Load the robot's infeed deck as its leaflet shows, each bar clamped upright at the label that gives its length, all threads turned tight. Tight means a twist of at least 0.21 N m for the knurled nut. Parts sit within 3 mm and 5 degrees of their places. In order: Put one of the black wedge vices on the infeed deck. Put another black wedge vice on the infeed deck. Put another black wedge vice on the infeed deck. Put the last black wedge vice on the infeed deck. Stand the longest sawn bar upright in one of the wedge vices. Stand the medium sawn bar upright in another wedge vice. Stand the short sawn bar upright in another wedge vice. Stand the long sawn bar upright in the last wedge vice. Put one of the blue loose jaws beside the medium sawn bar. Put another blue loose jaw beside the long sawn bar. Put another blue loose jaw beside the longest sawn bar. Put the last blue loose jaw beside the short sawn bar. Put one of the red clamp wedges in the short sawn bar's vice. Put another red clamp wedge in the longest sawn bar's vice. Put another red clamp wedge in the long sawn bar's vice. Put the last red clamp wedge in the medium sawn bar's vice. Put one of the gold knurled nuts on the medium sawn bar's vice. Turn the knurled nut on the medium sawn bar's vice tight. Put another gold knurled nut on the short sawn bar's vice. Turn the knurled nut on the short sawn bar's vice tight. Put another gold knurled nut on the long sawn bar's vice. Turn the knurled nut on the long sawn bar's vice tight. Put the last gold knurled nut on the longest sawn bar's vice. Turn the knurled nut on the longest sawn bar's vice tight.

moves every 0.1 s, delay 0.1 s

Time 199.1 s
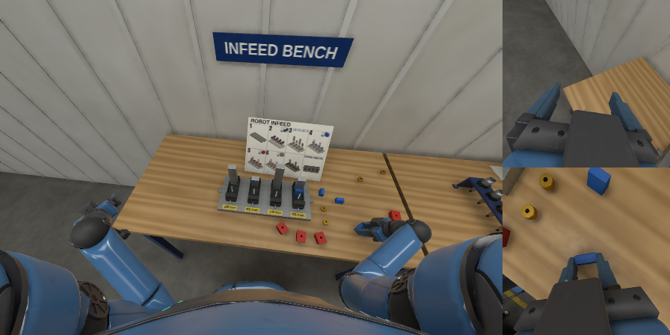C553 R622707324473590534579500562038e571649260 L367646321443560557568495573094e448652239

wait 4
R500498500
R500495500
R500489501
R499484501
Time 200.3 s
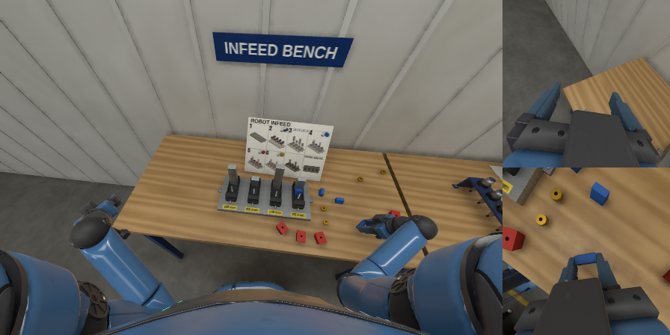C553 R619697324473590534579500561038e569650259 L367646321443560557568495573094e448652239

R467484507495504500500
R460485509494505500500
R454485510493505500500
R450485511493506500500
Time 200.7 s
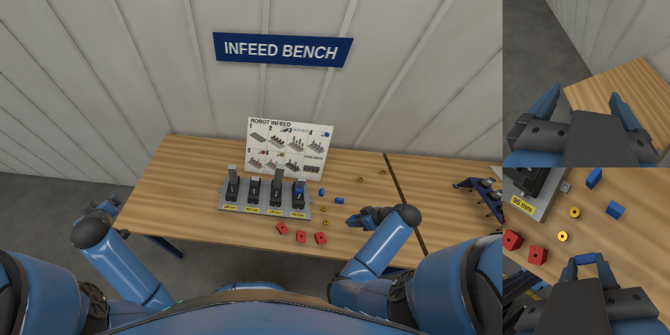C553 R604690327476593527583505556038e563651257 L367646321443560557568495573094e448652239

R448487511493507499500
R449488512493508498500
R449488513494508498500
R449488514494509497500
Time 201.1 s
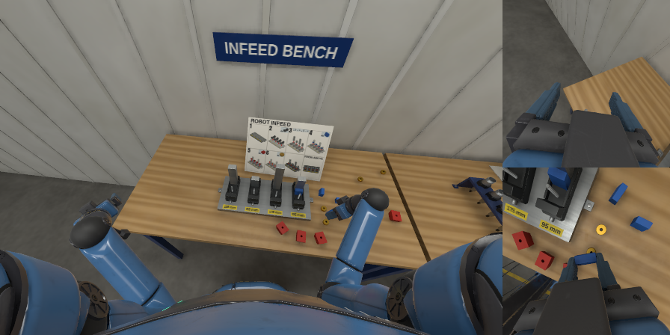C553 R581685332482596519589508545038e556652254 L367646321443560557568495573094e448652239

R450489515495509496500
R450488515497509496500
R449487515499509496500
R449487515500510496500
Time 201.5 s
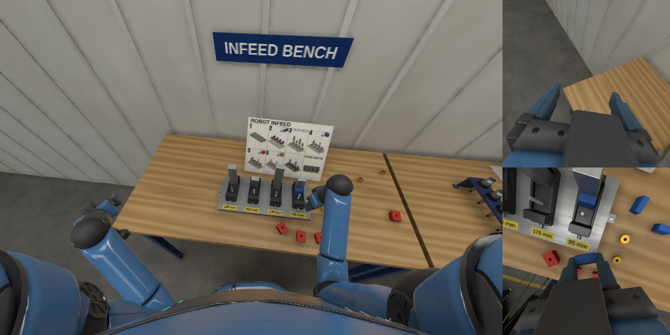C553 R559680338491598515595504532038e553652256 L367646321443560557568495573094e448652239

R450486516502510496500
R450485516504509496500
R449486515504509497500
R449488515504509497500
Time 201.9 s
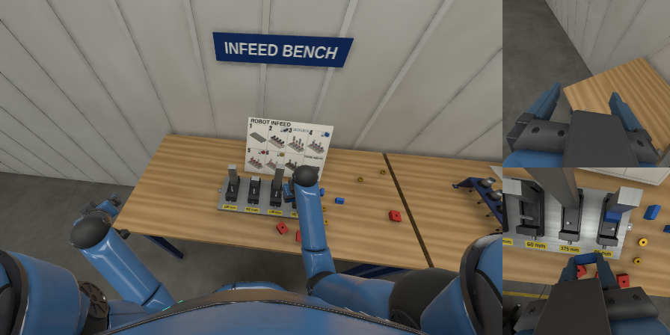C553 R537674345500598519598496517038e550651262 L367646321443560557568495573094e448652239

R449490516504508498500
R448492516505508499500
R448494517506508500500
R448495518507507500500
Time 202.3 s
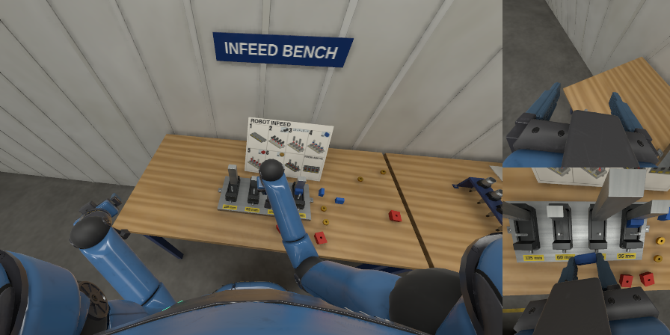C553 R514670352507596525600492504038e542649271 L367646321443560557568495573094e448652239

R448496519508506501500
R448499520508505503500
R452502520507504503500
R457505520507504503500
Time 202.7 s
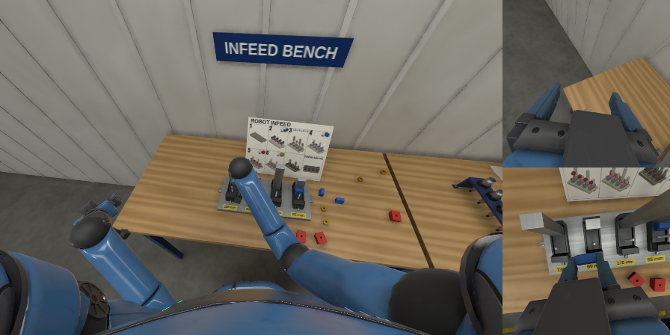C553 R491670360508593535600494494038e531644278 L367646321443560557568495573094e448652239

R465510520506503504500
R474515519504502503500
R483520517503501502500
R489524516503501502500
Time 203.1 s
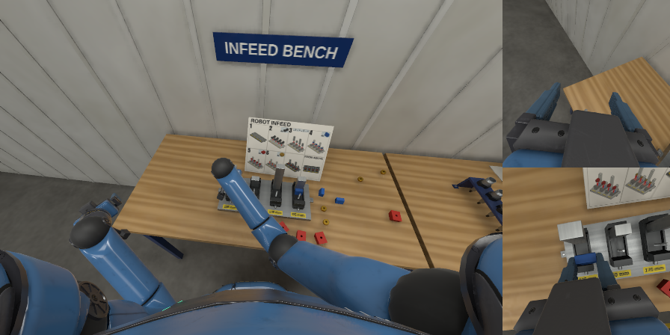C553 R477675369506591541599498489038e523639283 L367646321443560557568495573094e448652239

R495528512
R499529509
R501526505
R502519502
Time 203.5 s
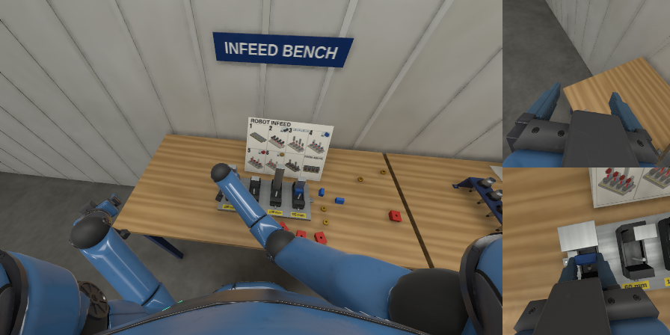C553 R474687373505590543599500488038e521638285 L367646321443560557568495573094e448652239

R503511501
R502506500
hold
hold
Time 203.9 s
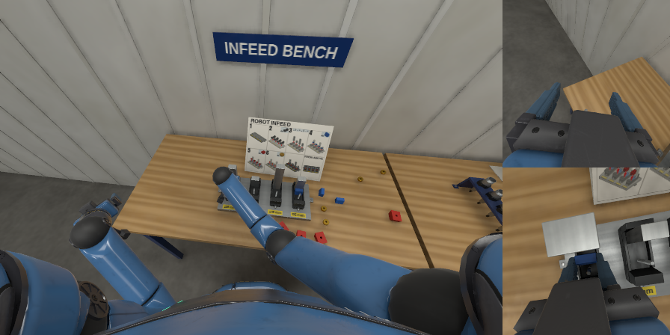C553 R474692374505590543599500488038e521637286 L367646321443560557568495573094e448652239

hold
hold
R501500500
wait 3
R501500500
R501502501
R501504501
R500505501
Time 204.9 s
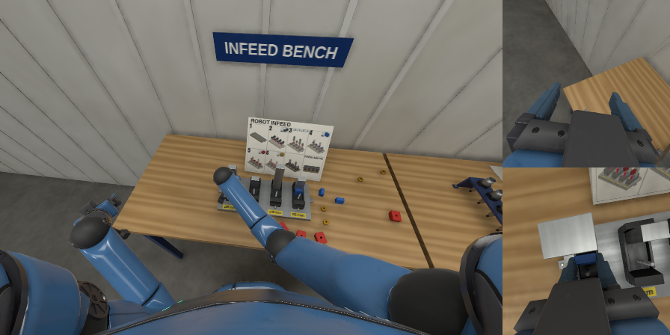C553 R475693374505590543599500488038e521638286 L367646321443560557568495573094e448652239

R500505501499500500500
R500504501
R500504501
R500505500
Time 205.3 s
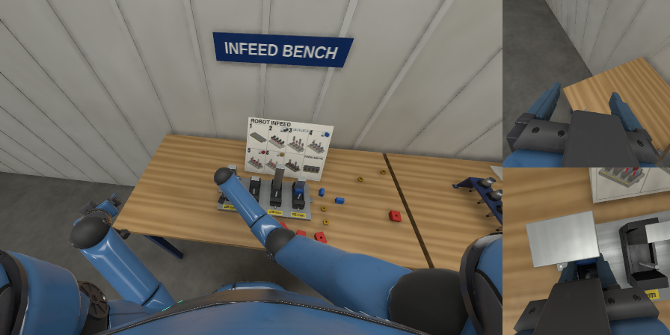C553 R475695375505591542599500488038e521637287 L367646321443560557568495573094e448652239

R500504500
R500502500
R500500501
hold
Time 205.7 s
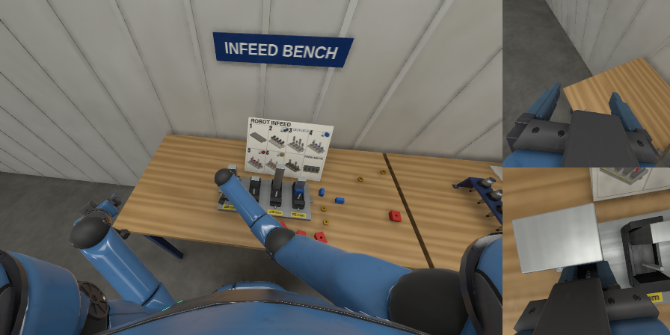C553 R475697375505590542599500488038e521637287 L367646321443560557568495573094e448652239

hold
R500500500500500500511
hold
hold
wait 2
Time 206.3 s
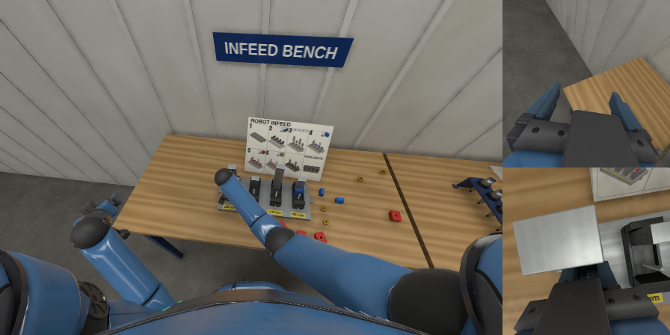C553 R475697375505590542599500488044e520636287 L367646321443560557568495573094e448652239

hold
hold
hold
R500497498
R501493496
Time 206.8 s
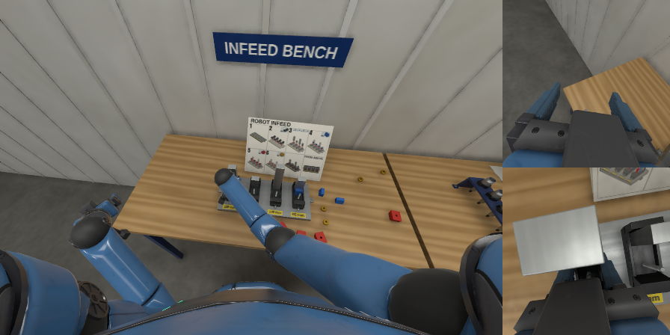C553 R475697375505590542599500488049e520636287 L367646321443560557568495573094e448652239

R501485492
R504477488
R516476485500501500500
R530478483499501499514
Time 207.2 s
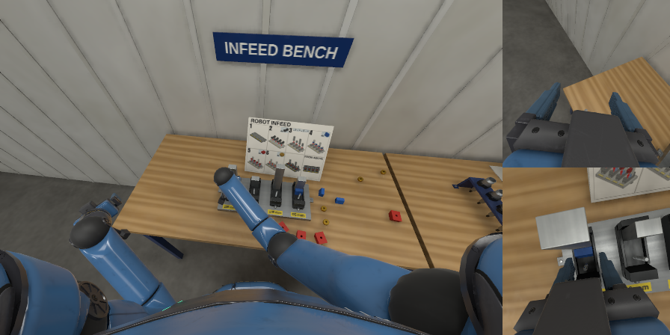C553 R476690371505590542599500488049e522639284 L367646321443560557568495573094e448652239

R544482482498501499500
R555484482497502500500
R561488483497502500500
R562491485497501500500
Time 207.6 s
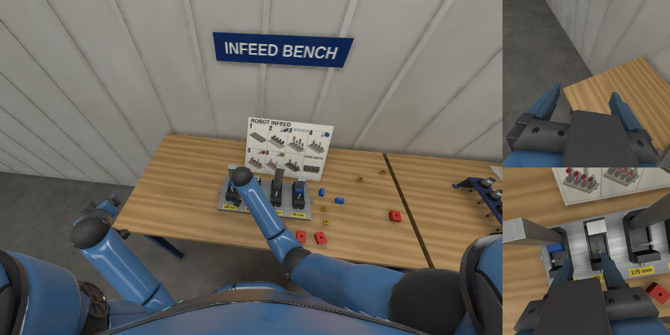C553 R496682363506592540599500486061e533646275 L367646321443560557568495573094e448652239

R563493486497501500500
R563495488498502500500
R563497490498502500500
R564498491
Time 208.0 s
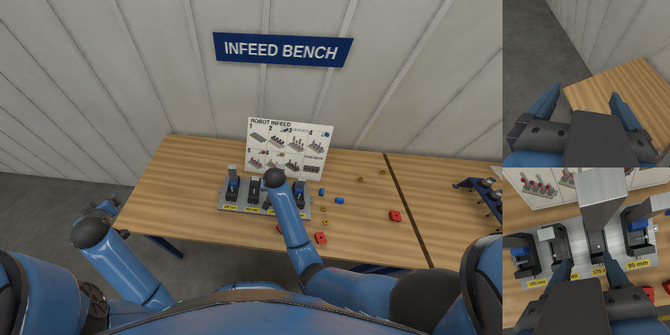C553 R523679358505593536599500485063e544650266 L367646321443560557568495573094e448652239

R564500492
R564502493500501500500
R564503493501501501500
R564504494502500500500
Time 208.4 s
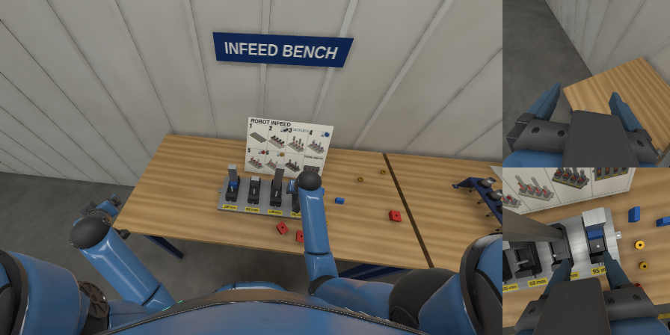C553 R551679354505593536599501484063e551651259 L367646321443560557568495573094e448652239

R564506495502500499500
R564508495502501499500
R564511496503501499500
R563514497503500498500
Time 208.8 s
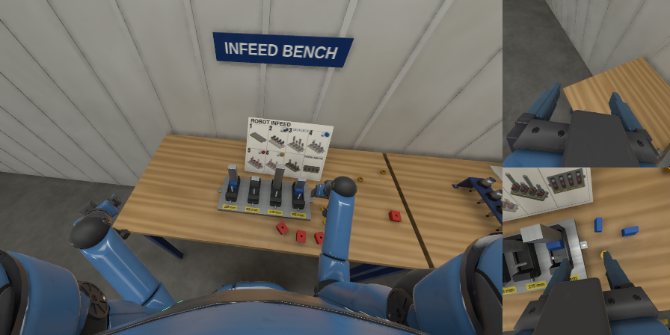C553 R579682352504592539599502484063e554652256 L367646321443560557568495573094e448652239

R560517498503500498500
R555519499502500498500
R542520501501501498500
R528519504501501498500
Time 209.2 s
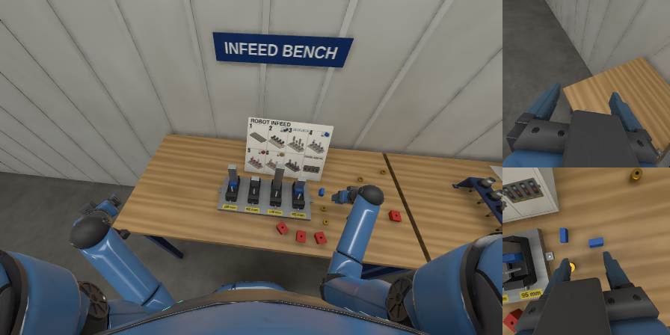C553 R603689351505591542599501484063e559651259 L367646321443560557568495573094e448652239

R514514504
R504507503
R500503501
R500502500
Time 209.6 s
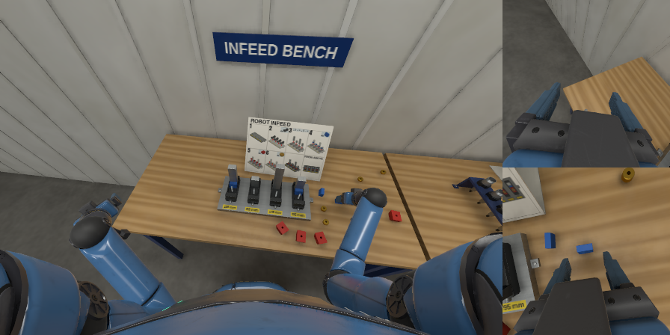C553 R609695353507590543599500484063e561651261 L367646321443560557568495573094e448652239

hold
hold
hold
R500503502
R500508504
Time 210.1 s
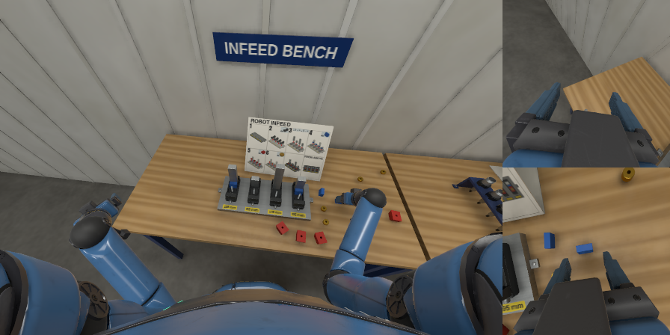C553 R609695353507590543599500484063e561651261 L367646321443560557568495573094e448652239

R500515506501499500500
R500520508
R500519509
R500516508
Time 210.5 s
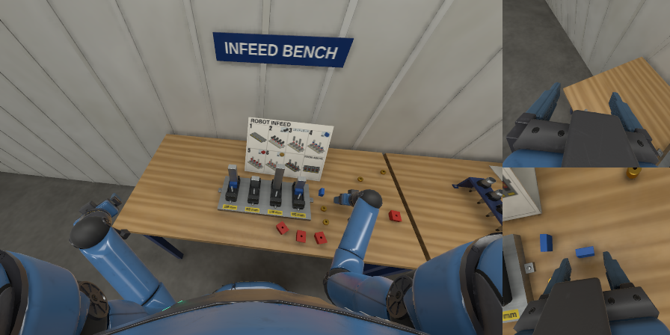C553 R609701355507590543599500485063e562650263 L367646321443560557568495573094e448652239

R500511505
R500506502
hold
hold
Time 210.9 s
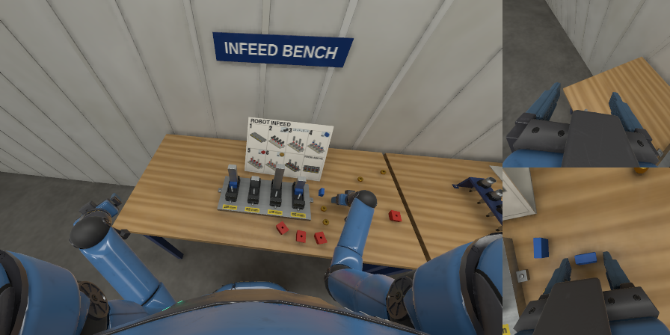C553 R609707358507590543599500485063e563650264 L367646321443560557568495573094e448652239

R500499500500500500460
R500500500500500500460
R500500500500500500460
hold
R500500500500500500460
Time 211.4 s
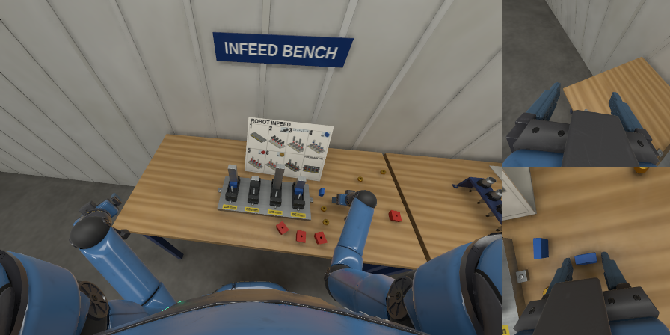C553 R609707358507590544599500485049e563650265 L367646321443560557568495573094e448652239

R500500500500500500462
hold
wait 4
R500498500
R500495500
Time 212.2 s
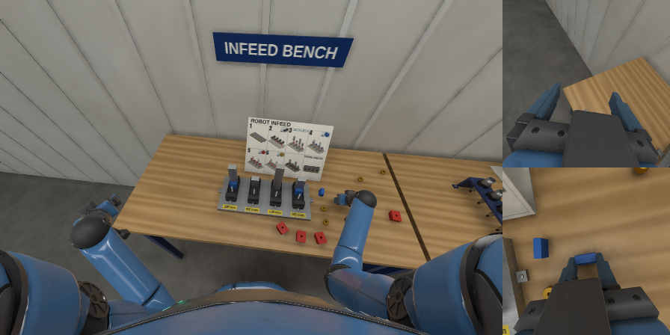C553 R609707358507590543599500485038e563650265 L367646321443560557568495573094e448652239

R500490500
R500485500
R498480499
R495476500
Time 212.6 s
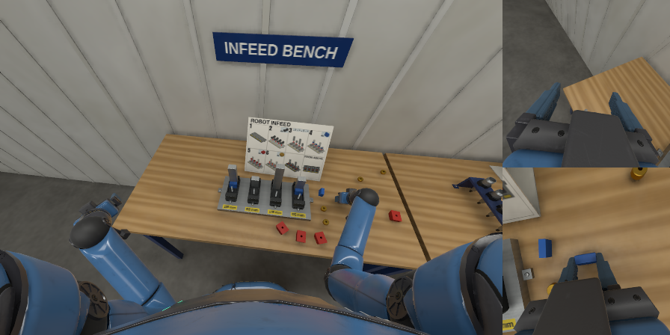C553 R609702358507590543599500485038e563650264 L367646321443560557568495573094e448652239

R489477501
R482479501499499500500
R472479501499499501500
R465479500499499501500
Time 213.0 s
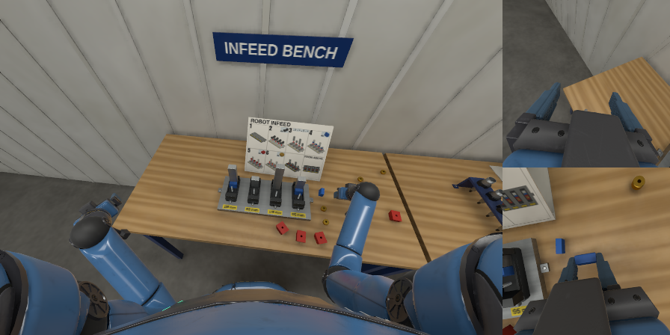C553 R602692358507590543599500485038e561650264 L367646321443560557568495573094e448652239

R459478497499499500500
R454478494499499500500
R452479492499499501500
R451481490499498501500
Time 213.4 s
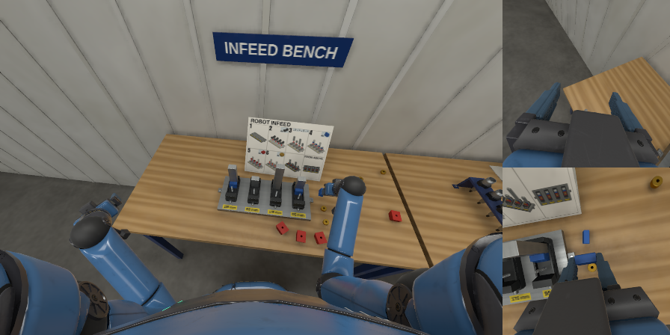C553 R584683356506591541599500486038e556651260 L367646321443560557568495573094e448652239

R450484492
R450487494499499500500
R451492499
R453496504
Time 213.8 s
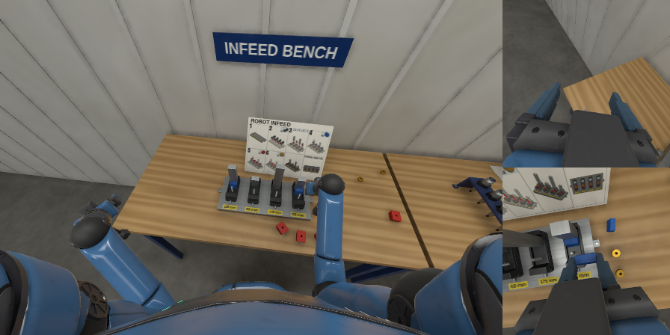C553 R562676353505591540599499488038e553652256 L367646321443560557568495573094e448652239

R454500512501500500500
R455504517502500500500
R459507520
R464510521
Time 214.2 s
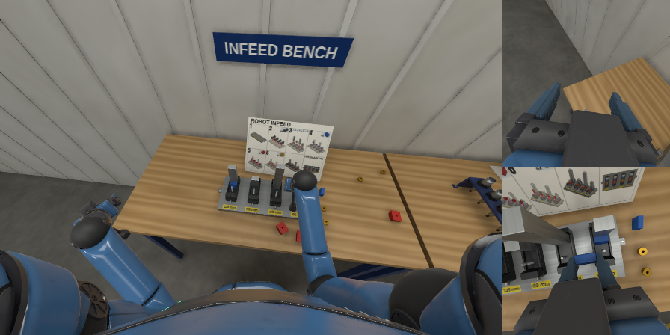C553 R542677359506591541599499488038e550651259 L367646321443560557568495573094e448652239

R471512519502499501500
R479514515
R486518510
R492520506
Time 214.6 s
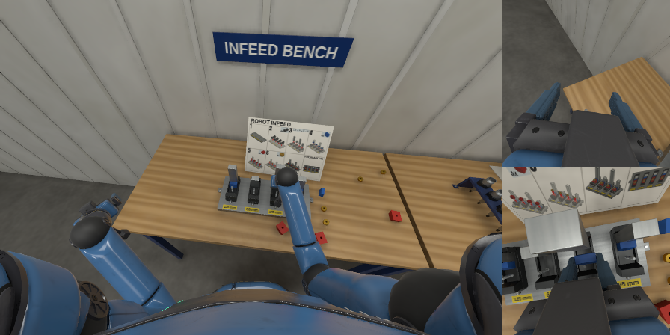C553 R531683366505590543599500488038e547650265 L367646321443560557568495573094e448652239

R497519503
R499516501
R500510500
R500504499
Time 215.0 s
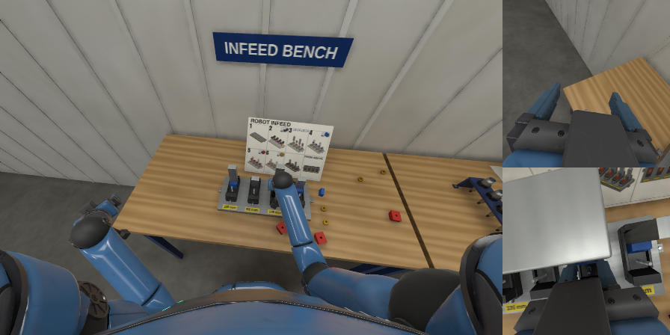C553 R529691367505590543599500488038e546650266 L367646321443560557568495573094e448652239

hold
R500500499
hold
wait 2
R500500501
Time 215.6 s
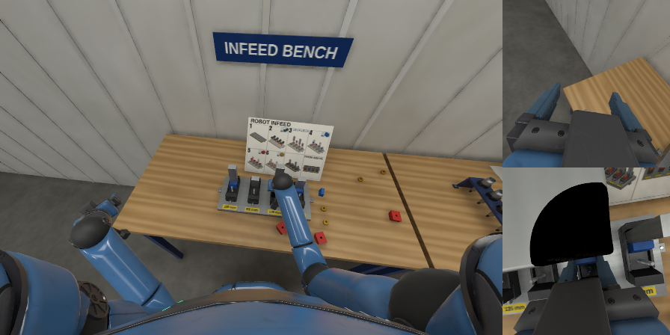C553 R529692367505590543599500488038e547650266 L367646321443560557568495573094e448652239

R501503501500501500500
R501504501
R501504501
R500505501501500499500
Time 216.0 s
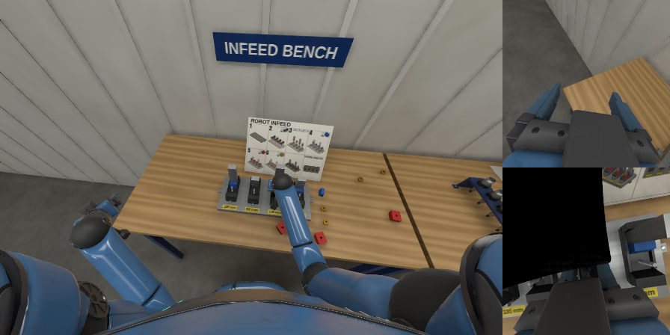C553 R529694368505590543599500487038e547650266 L367646321443560557568495573094e448652239

R500505501
R500505500
R500504500
R500504500
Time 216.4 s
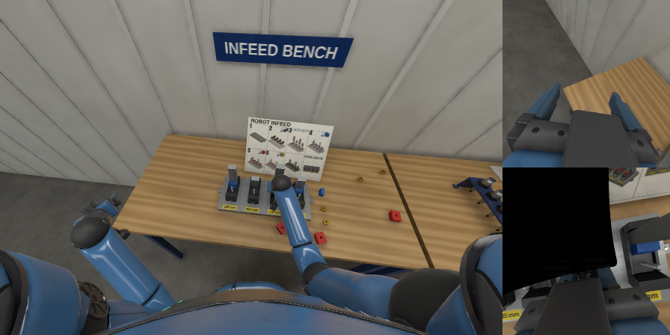C553 R529696368506590543599499487038e547650266 L367646321443560557568495573094e448652239

R500503501
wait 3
R501501501500500500511
hold
hold
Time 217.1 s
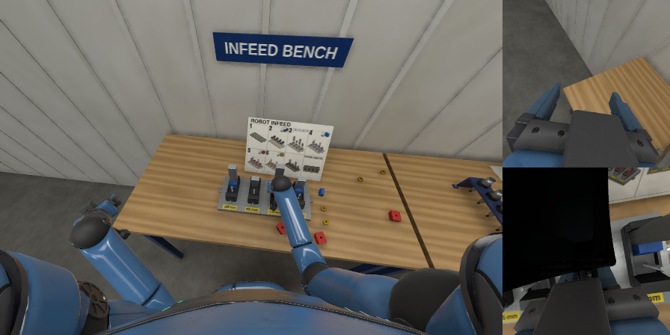C553 R529697369506590544599500488038e547650266 L367646321443560557568495573094e448652239

hold
hold
hold
hold
hold
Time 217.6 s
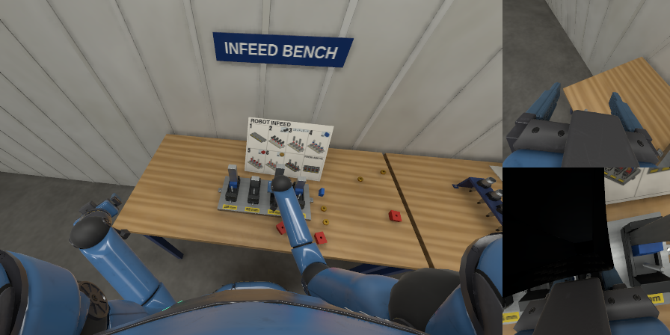C553 R529697369506590544599500488049e547650266 L367646321443560557568495573094e448652239

R499496498
R499491496
R499481491
R500470486499500500500
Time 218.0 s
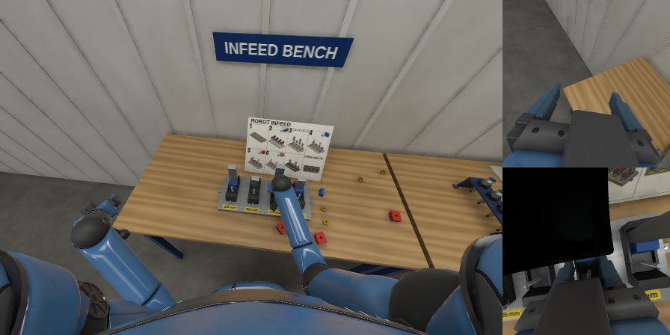C553 R529695367506590544599500488049e547650265 L367646321443560557568495573094e448652239

R507462486497495496500
R517459488494489491514
R529461492491482487500
R539467495488477484500
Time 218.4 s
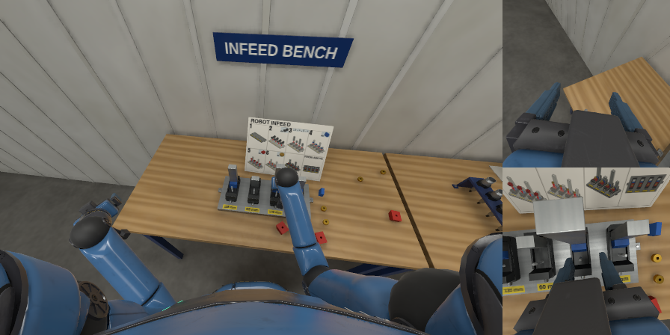C553 R534678362509592539600490499049e547650265 L367646321443560557568495573094e448652239

R546477497485474484500
R550487496483473484500
R552498497482471485500
R551506500481470488500
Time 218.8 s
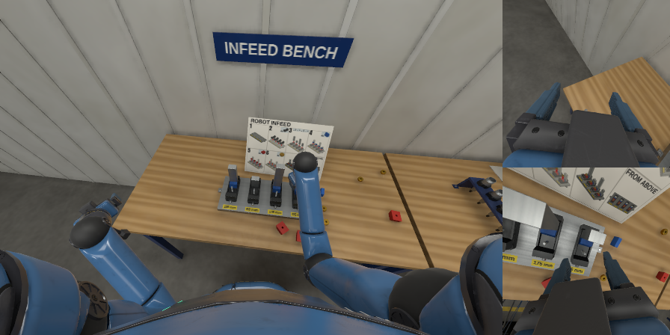C553 R554670360519595524587473542063e549648273 L367646321443560557568495573094e448652239

R548514506480470490500
R544523513479470492500
R539532520479470495500
R533538525480472498500
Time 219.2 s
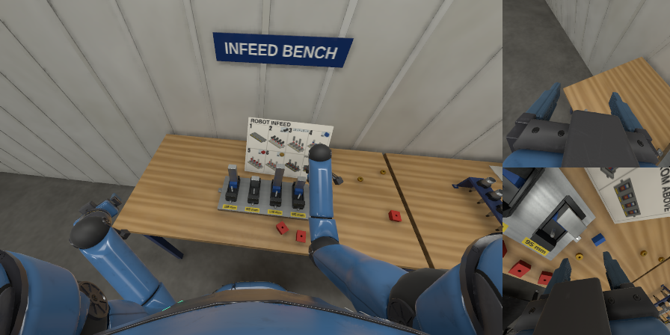C553 R574678364525597504554483582063e554645284 L367646321443560557568495573094e448652239

R525537522485479499500
R517533516491486500500
R509522508496493500500
R504510502
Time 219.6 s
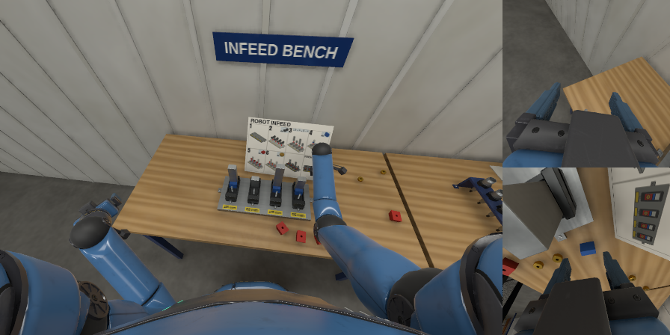C553 R584693372526596491529501596063e558637297 L367646321443560557568495573094e448652239

R501504500
hold
R500501500
hold
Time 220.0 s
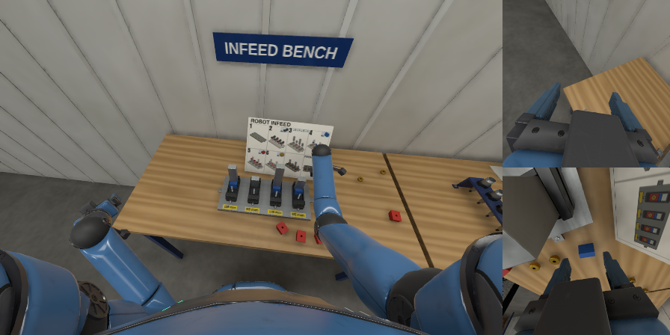C553 R585695373526596492528501596063e559636299 L367646321443560557568495573094e448652239

hold
hold
R501504499
R502509499
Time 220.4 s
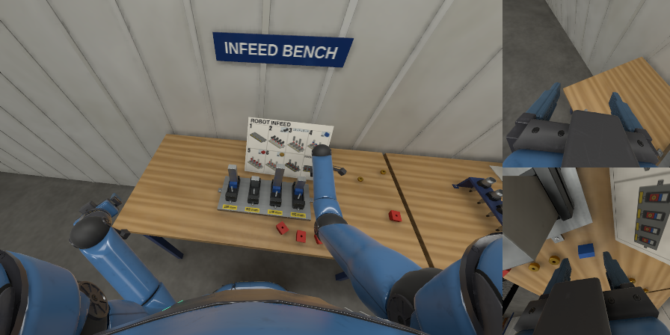C553 R585695372526596492528500596063e559636298 L367646321443560557568495573094e448652239

R504516498500501500500
R506520498
R507521498
R506517499
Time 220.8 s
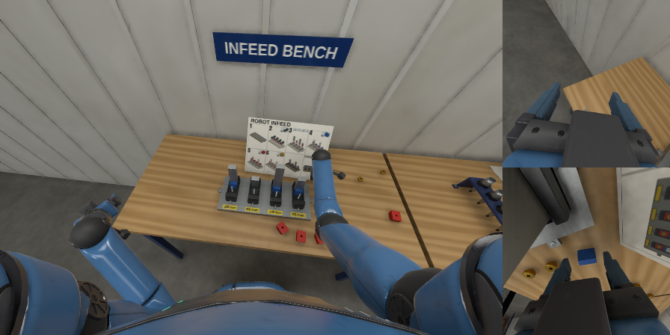C553 R587703372526596491529501596063e559636298 L367646321443560557568495573094e448652239

R503511499
R501506500
hold
hold
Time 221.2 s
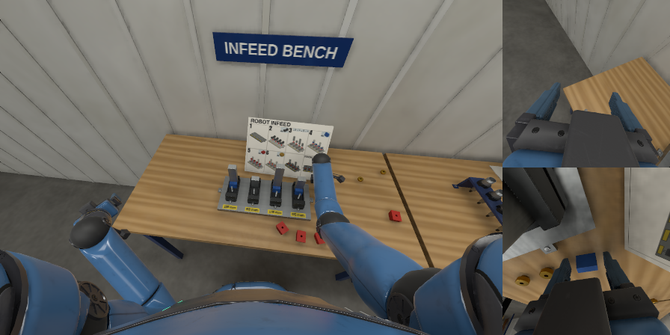C553 R588707371526596491529501596063e560635299 L367646321443560557568495573094e448652239

R500499500501500500460
R500500499500500500460
R500500499500500500460
hold
